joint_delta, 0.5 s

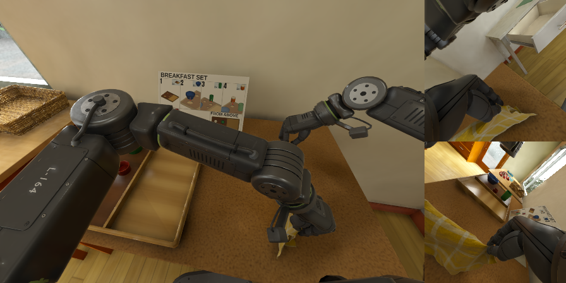R joints 103 80 -96 115 118 -65 -40, 426 -268 164, 1 2 -100, 32 95 2, 0, tips 13 32 105, 19 40 105, 3 37 105, -11 38 102, -23 39 91. L joints 97 -6 -91 113 87 -48 14, 211 -213 132, -1 -1 -100, 32 95 -1, 0, tips 10 -34 102, 18 -40 105, 3 -44 104, -11 -38 102, -23 -40 92. Torso joints 613. Base. Camera 132 -12 505, 70 -7 -71, -10 -99 0

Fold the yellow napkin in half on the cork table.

R450387469516413616606500t503527487i496485492m501493496r500500500l500501500 L428649463616436501462500t505481491i497515492m501504498r500499500l500500500 B500500500
